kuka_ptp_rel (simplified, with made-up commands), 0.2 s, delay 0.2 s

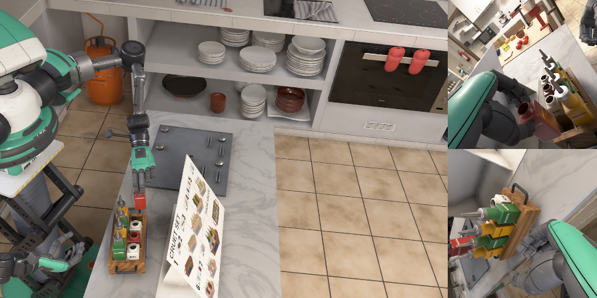R joints -51 67 23 126 121 -37 52, 323 -194 139, -2 100 -7, 68 -4 -74, 30, tips 15 24 125, 21 70 125, 4 69 125, -12 70 122, -28 72 109. L joints 92 61 -104 125 69 -23 14, 423 41 188, 19 -27 -94, -48 82 -33, 29, tips 15 -25 125, 24 -68 126, 7 -69 125, -10 -43 56, -22 -42 51. Torso joints 350. Base. Camera 917 -818 1232, -19 73 -66, 94 32 9

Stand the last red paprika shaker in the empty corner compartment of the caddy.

R: PTP_REL {A1 -0.29, A2 -0.12, A3 0.73, A4 0.18, A5 -0.01, A6 -0.32, A7 0.30}
R: GRIP(30.3)
L: PTP_REL {A1 0.61, A2 -0.68, A3 -1.23, A4 -0.39, A5 -1.40, A6 0.74, A7 1.51}
L: GRIP(13.9)
SET_torso({t1 -2.4})
